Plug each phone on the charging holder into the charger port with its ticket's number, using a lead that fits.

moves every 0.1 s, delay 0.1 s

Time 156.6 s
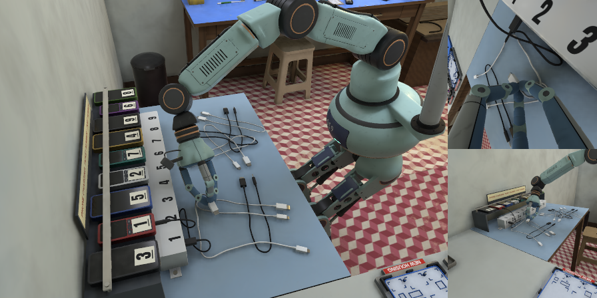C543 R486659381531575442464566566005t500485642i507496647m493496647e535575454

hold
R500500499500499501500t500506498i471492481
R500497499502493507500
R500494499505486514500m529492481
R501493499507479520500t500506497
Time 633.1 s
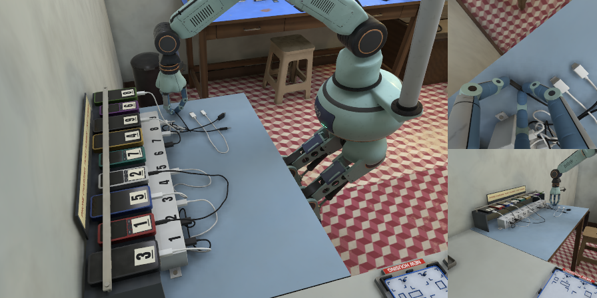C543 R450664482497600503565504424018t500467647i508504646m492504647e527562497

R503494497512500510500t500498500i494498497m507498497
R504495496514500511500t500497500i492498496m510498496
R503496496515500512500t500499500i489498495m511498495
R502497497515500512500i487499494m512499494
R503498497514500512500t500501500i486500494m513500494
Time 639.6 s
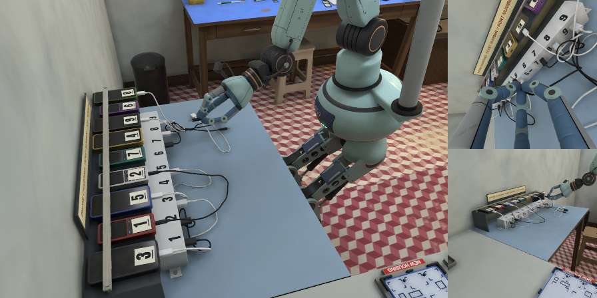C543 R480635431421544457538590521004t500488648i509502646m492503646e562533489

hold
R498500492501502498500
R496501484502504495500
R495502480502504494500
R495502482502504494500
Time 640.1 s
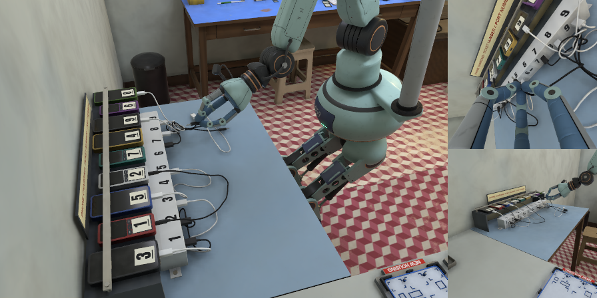C543 R479635427421548461543588521004t500488648i509502646m492502646e562533488

R495501483503505494500
R495501483503505495500
R495501484502505495500
R495501485502505494500
R494500486502505494500
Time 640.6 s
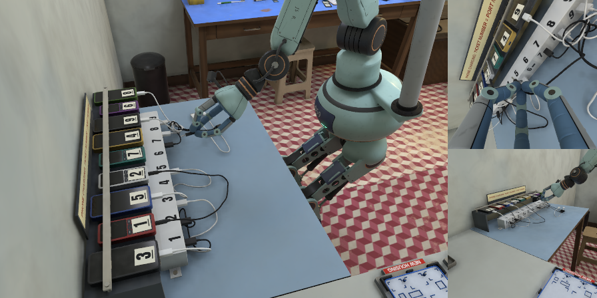C543 R476636418424558471554582521003t500488648i509502646m492502646e561536482

R493501486502504494500
R492501486502504494500
R491501487501504493500
R490501488501504493500
R489501488502504494500
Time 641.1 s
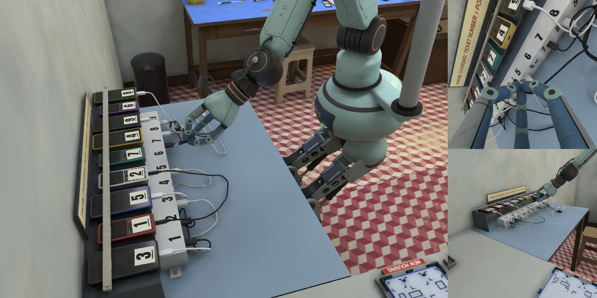C543 R472637411430568479565574519003t500488648i509502646m492502646e559539477

R488501488502503494500
R489502489501503493500
R493501493
hold
hold
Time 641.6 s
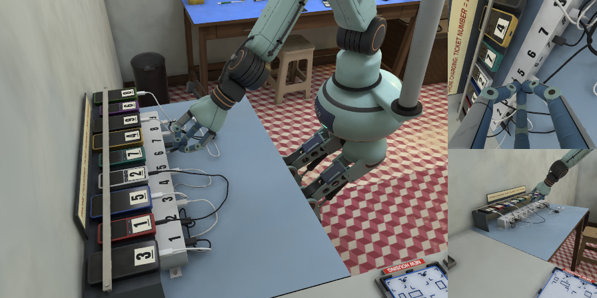C543 R468638406436575484573566517003t500488648i509501646m492502646e555545472

hold
hold
R494502496499503506500
R488504492499506512500
R487505489498506515500
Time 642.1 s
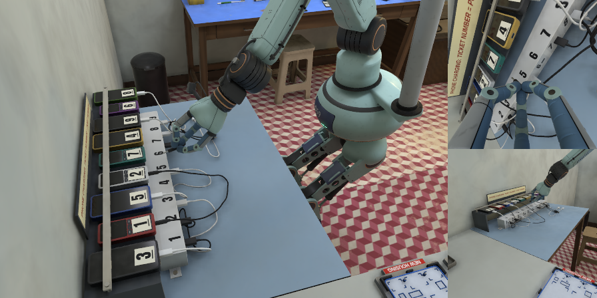C543 R466638405431571486569571514003t500488648i509501646m492502646e555546471

R488504489497506515500
R492502493498504510500
hold
R500500500500500501500
hold
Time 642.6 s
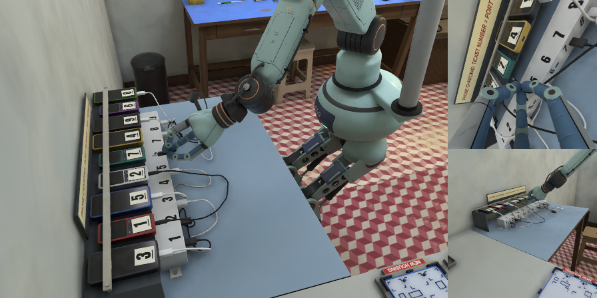C543 R461639402419558489557582508003t500488648i509501646m492502646e553551465

hold
hold
hold
hold
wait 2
R496500503500500502500
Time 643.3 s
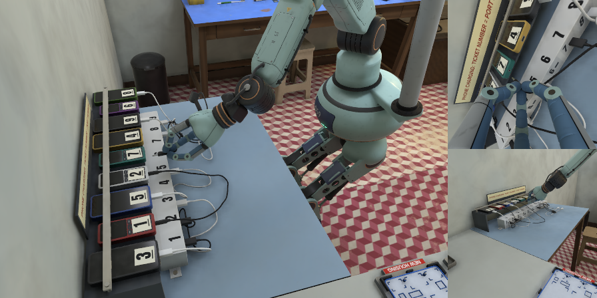C543 R461639402419557489557582508003t500488648i509501646m492502646e553552465

R492500506500500503500
R494500505
R498500502499500501500
hold
hold
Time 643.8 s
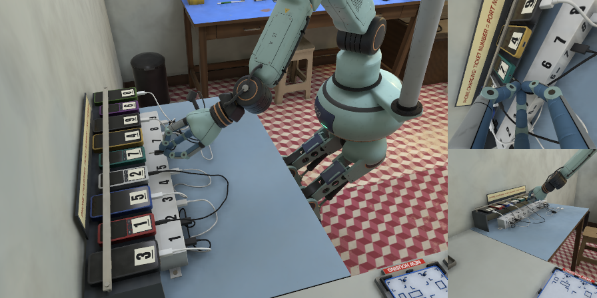C543 R459639403417555488554584507003t500488648i509501646m492502646e553552466

hold
R497499499501499500500
R495499499501498501500
R496499499
R498500500
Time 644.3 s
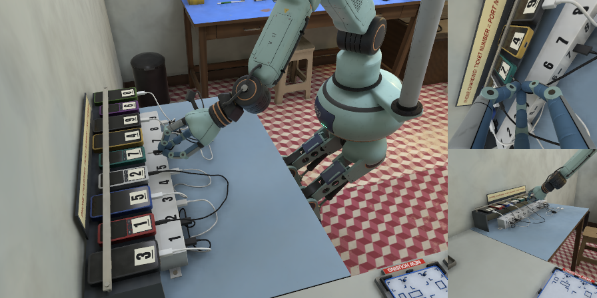C543 R458639403417554487554584509003t500488648i509501646m492502646e552552466

hold
hold
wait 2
R499500500
R498500499
R498500499
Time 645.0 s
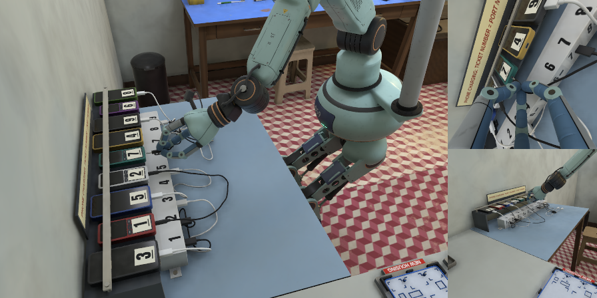C543 R457639403417554487553584509003t500488648i509501646m492502646e552552466

R497500499
R497499499
R498499499
hold
hold
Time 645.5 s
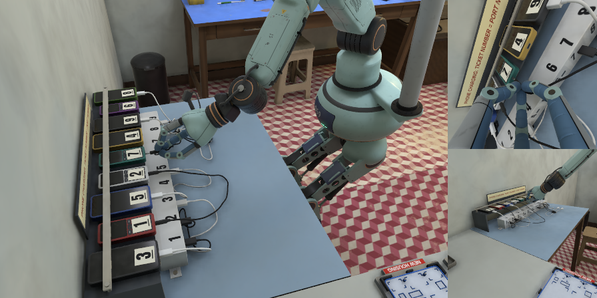C543 R456639403417554487553584509003t500489648i509501646m492502646e551553465

hold
hold
R498501500
R497501499
R497500499
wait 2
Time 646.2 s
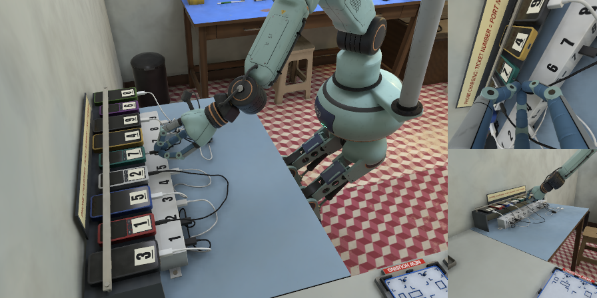C543 R456639403417554487553584509003t500489648i509501646m493503646e551553465

hold
hold
R499502500499498506500
R499503501498496512500
R500503501497496515500
R500502500497496515500
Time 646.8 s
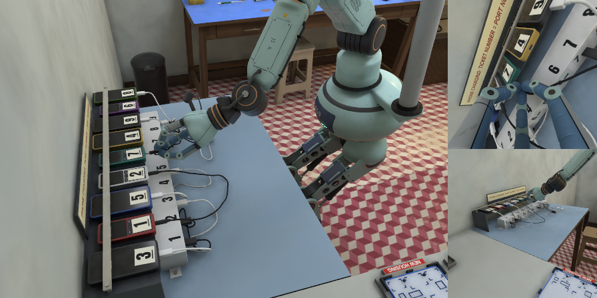C543 R456639403413547484546588509003t500489647i509501646m493503645e551554465

R500503500497495515500
R499503500497495515500
R499502500496496516500t500497499i493497496m506496496
R500502499496496515500
R500502499498497510500i493497496
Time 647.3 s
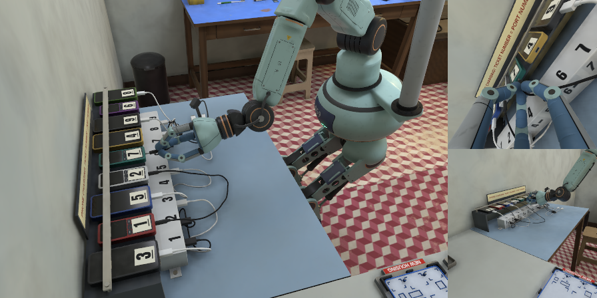C543 R456639403405520475520598506003t500489647i509500645m493502645e548559462

Ri493497496m506497496
Rm506497496
Ri494497496m506497496
hold
hold
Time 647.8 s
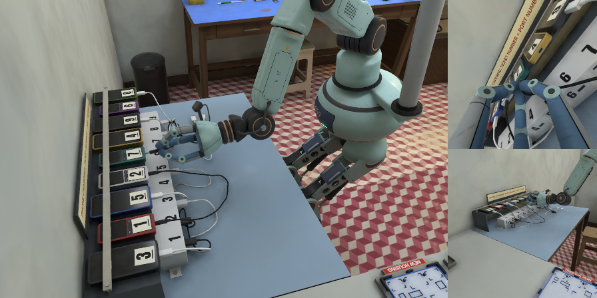C543 R456639403405512472511599504005t500486647i510497644m493499644e546562461

R499501499
R499502498
R498501498
R497500498
R497500499
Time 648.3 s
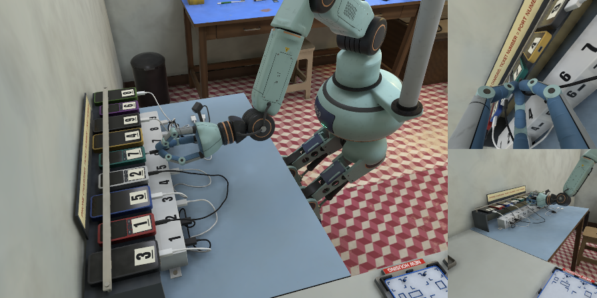C543 R456640402405512472511599504005t500486647i510496644m493499643e546562461

hold
hold
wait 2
R498501499
R497502499
hold
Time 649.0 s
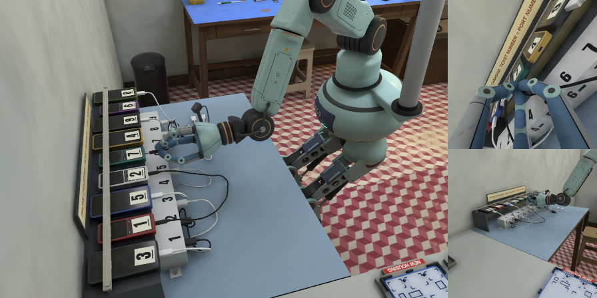C543 R456640402405512472511599504006t500486647i510496644m493499643e546563461

R496500499
hold
hold
Rm505498497
Rm506497496
Rm506496496
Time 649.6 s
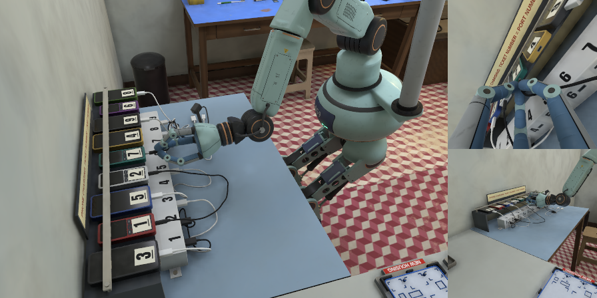C543 R455640402405512472511599504006t500486647i510496643m494498643e546563461

Rm506496496
Rt500501500
Rt500502500m506496496
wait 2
R497500498
R496500498
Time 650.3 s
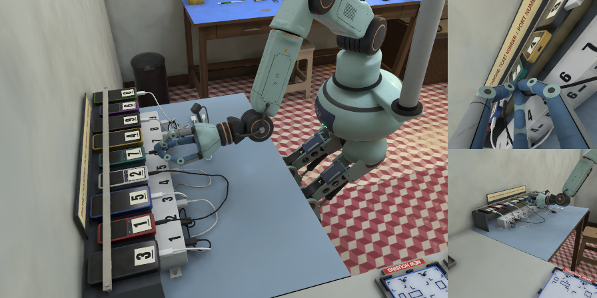C543 R455640402405512472511599504006t500486647i510495643m493497642e546563461

R495500498
hold
hold
hold
hold
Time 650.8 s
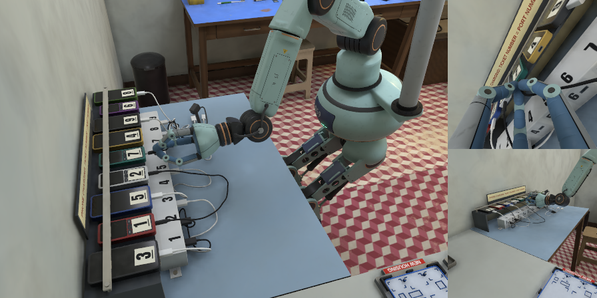C543 R455640402405512472511599504006t500486647i510495643m493497642e546564461

hold
hold
R497501498
R496501498
R496500498
R496500498
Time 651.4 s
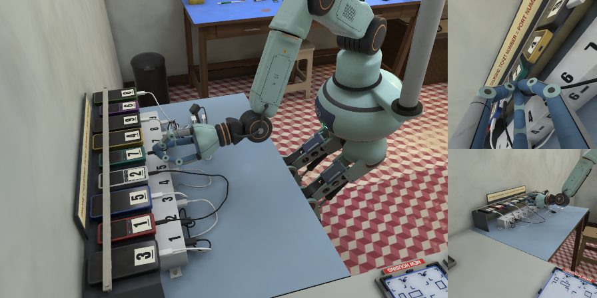C543 R454640402405512472511599504006t500486647i510495643m493497642e545564460

hold
hold
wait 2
Rt500501499i505503500m493504502
Rm494503502
Rt500502498
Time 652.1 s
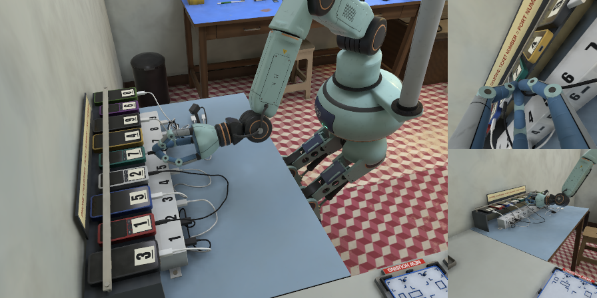C543 R454640401405512472511599504007t500486647i512496643m492498642e545564460

Rt500500499i506503501m493504502
Rt500499500i505503501m496502501
Rt500499501i502501501m498501500
Ri499502502m501501501
Ri496503502m502502501
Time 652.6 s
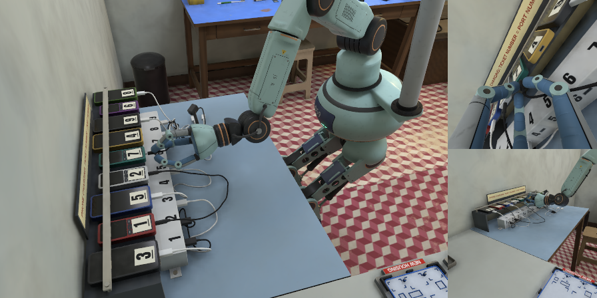C543 R453640401405512472511599504016t500486646i518499644m485501644e545564460

Ri496504501m502503501
Ri496504501m502503501
Ri497504501
Rm501502501
hold
